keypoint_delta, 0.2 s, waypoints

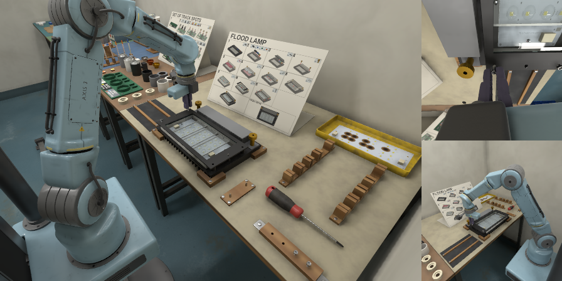R -96 422 777, 0 100 -1, -64 0 -77, 8. Base. Camera 499, -2 61 79, 100 3 0

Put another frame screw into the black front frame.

R501504500493500494503500506 B500501500
